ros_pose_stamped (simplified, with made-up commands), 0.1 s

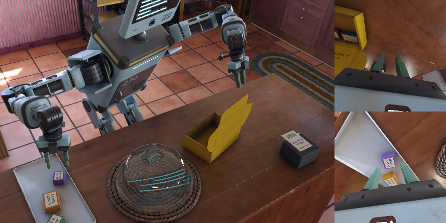R 289 -605 88, 17 -13 -98, 64 77 1, 55. L 558 256 192, 34 0 -94, 2 100 1, 30. Base. Camera 1181 -1027 1104, -50 60 -63, 74 67 5
right_pose: {position: {x: 0.2891, y: -0.6045, z: 0.0877}, orientation: {x: 0.336, y: 0.936, z: -0.034, w: 0.103}}
right_gripper: {position: 0.0555}
left_pose: {position: {x: 0.5583, y: 0.2558, z: 0.1915}, orientation: {x: 0.010, y: 0.985, z: 0.002, w: 0.174}}
left_gripper: {position: 0.0300}
base: {forward: 0.0000, left: 0.0000, turn_left: 0.000}

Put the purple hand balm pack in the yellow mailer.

right_pose: {position: {x: 0.2860, y: -0.6133, z: 0.0876}, orientation: {x: 0.336, y: 0.935, z: -0.037, w: 0.103}}
left_pose: {position: {x: 0.5583, y: 0.2559, z: 0.1926}, orientation: {x: 0.010, y: 0.985, z: 0.002, w: 0.175}}
base: {forward: -0.0001, left: 0.0001, turn_left: 0.000}
